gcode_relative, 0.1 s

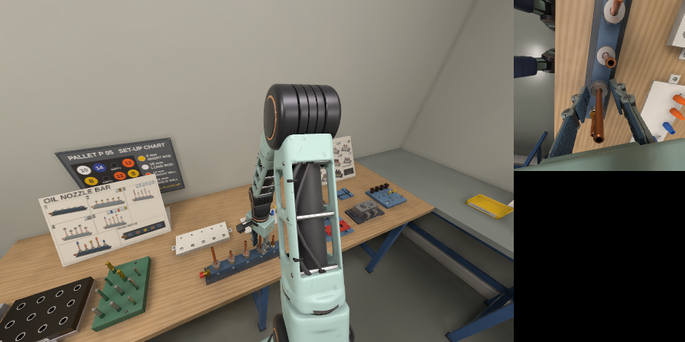R 394 -68 80, 0 0 -100, 91 42 0, 42. Base. Camera 2 102 739, 77 -31 -55, -37 -93 0

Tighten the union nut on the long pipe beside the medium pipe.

G91 G1 X0.0 Y0.0 Z0.0 A-0.1 B0.0 C11.9 S42.1
